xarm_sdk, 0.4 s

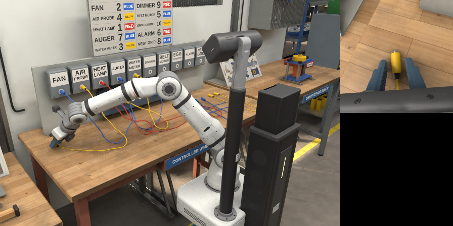R 555 547 20, 59 26 -76, 40 -91 0, 30. Base. Camera -616 932 661, 68 -61 -40, -67 -75 1
arm.set_servo_cartesian([554.9, 546.9, 20.3, 179.8, -40.3, 23.9])
arm.set_gripper_position(233)
base.move(0.0, 0.0, 0.0)

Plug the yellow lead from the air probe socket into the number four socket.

arm.set_servo_cartesian([558.9, 548.2, 15.4, 179.8, -40.4, 23.9])
arm.set_gripper_position(1)
